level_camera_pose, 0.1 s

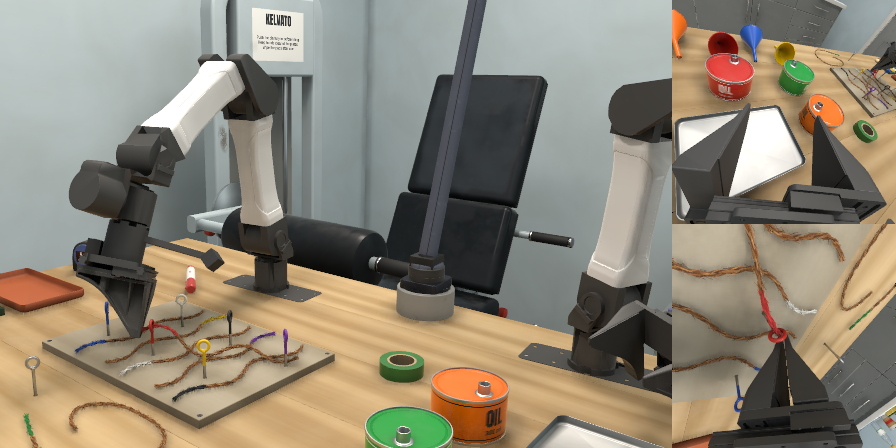R -275 355 883, -17 92 -36, 4 -36 -93, 3. L 304 288 652, -90 30 -31, -36 -15 92, 75. Camera 1208, 0 22 98, 100 -1 0
R431589471483592464504464407003 L576572413410530469464485592075

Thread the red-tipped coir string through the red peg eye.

R431590471483592465505465406000
